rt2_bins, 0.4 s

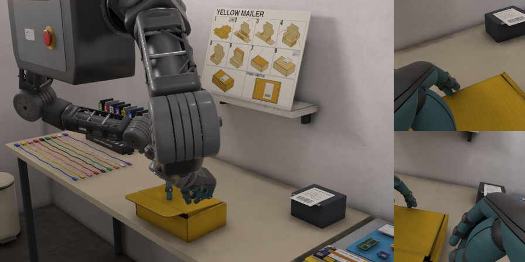R 209 -151 913, 15 44 -89, 99 -9 12, 4, tips 15 38 125, 24 57 125, 7 56 125, -10 40 66. L 308 6 852, -4 -34 -94, -100 -4 6, 96, tips 16 9 123, 24 -106 124, 7 -106 125, -10 -40 66. Base. Camera -525 -1048 1440, 62 73 -29, 76 -65 -1

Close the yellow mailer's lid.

0 120 129 128 109 133 183 246 128 128 128 128 128 128 128 128 128 128 128 129 128 128 128 127 126 128 0 128 128 128 128 128 128 128 128 128 128 128 128 128 128 128
